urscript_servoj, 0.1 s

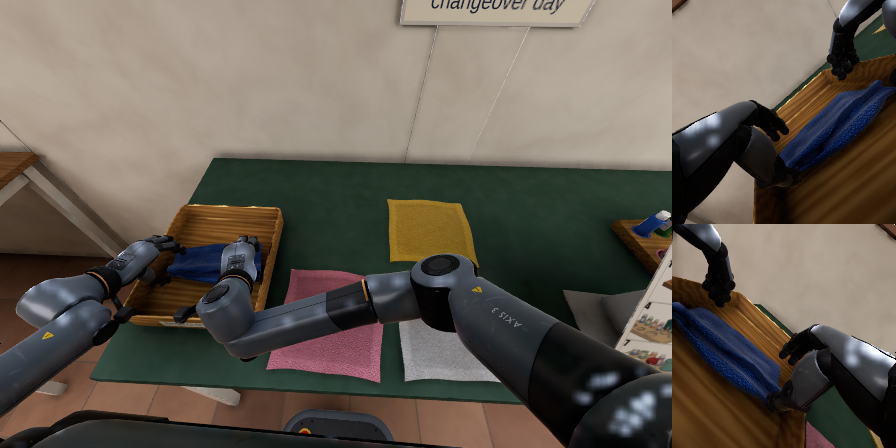R joints 60 -2 -96 83 -4 -83 104, 448 254 69, 38 9 -92, 89 21 39, 56, tips 17 11 124, 27 83 125, 6 83 125, -16 83 121. L joints -42 63 5 120 40 -9 17, 438 431 65, 38 -8 -92, -91 17 -39, 56, tips 16 -11 124, 27 -83 125, 6 -83 125, -16 -83 121. Torso joints 698. Base. Head 4 50. Camera 127 6 629, 64 5 -77, 7 -100 0
servoj([1.0438, -0.0293, -1.6826, 1.4526, -0.0666, -1.4414, 1.8235]) # right
rq_move(107) # right
set_thumb([0.017, 0.011, 0.124]) # right
set_index([0.027, 0.083, 0.125]) # right
set_middle([0.006, 0.083, 0.125]) # right
set_ring([-0.016, 0.083, 0.121]) # right
servoj([-0.7356, 1.1072, 0.0807, 2.0977, 0.6991, -0.1637, 0.2930]) # left
rq_move(107) # left
set_thumb([0.016, -0.011, 0.124]) # left
set_index([0.027, -0.083, 0.125]) # left
set_middle([0.006, -0.083, 0.125]) # left
set_ring([-0.016, -0.083, 0.121]) # left
set_torso([0.698])
set_base([0.000, 0.000, 0.0000])
set_head([0.0715, 0.8733])

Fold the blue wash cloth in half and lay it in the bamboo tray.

servoj([1.0665, -0.0117, -1.6211, 1.4997, 0.0081, -1.4559, 1.7595]) # right
rq_move(100) # right
set_thumb([0.017, 0.009, 0.124]) # right
set_middle([0.006, 0.084, 0.125]) # right
servoj([-0.7512, 1.1766, 0.1328, 2.1388, 0.7348, -0.2416, 0.3432]) # left
rq_move(102) # left
set_thumb([0.017, -0.010, 0.124]) # left
set_index([0.027, -0.084, 0.125]) # left
set_middle([0.006, -0.084, 0.125]) # left
set_ring([-0.016, -0.084, 0.121]) # left
set_base([0.000, 0.000, 0.0004])
set_head([0.0730, 0.8726])
